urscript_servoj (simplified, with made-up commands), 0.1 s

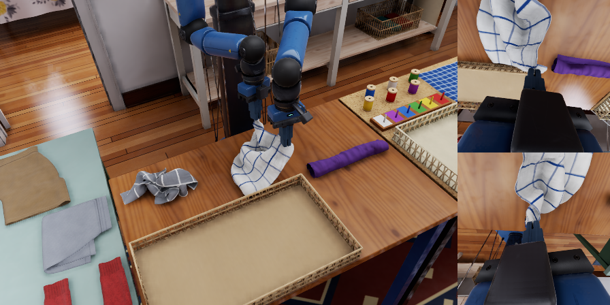R joints -14 -10 115 -3 -101 -3, 371 -152 139, 10 -2 -99, 27 -96 5, 2. L joints -38 36 53 -2 -85 -148, 526 -130 140, 8 -2 -100, 10 100 -1, 2. Torso joints 805. Base. Camera 1200 -554 872, -67 24 -70, 40 91 -7
right: servoj([-0.2388, -0.1690, 2.0072, -0.0438, -1.7602, -0.0448])
right: rq_move(250)
left: servoj([-0.6592, 0.6258, 0.9259, -0.0290, -1.4877, -2.5795])
left: rq_move(250)
set_torso([0.805])
set_base([0.000, 0.000, 0.0000])

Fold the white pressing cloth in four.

right: servoj([-0.2243, -0.1891, 2.0705, -0.0625, -1.7635, -0.2047])
right: rq_move(255)
left: servoj([-0.6496, 0.5650, 1.0762, -0.0475, -1.5514, -2.5119])
left: rq_move(255)
set_base([0.000, 0.000, -0.0003])
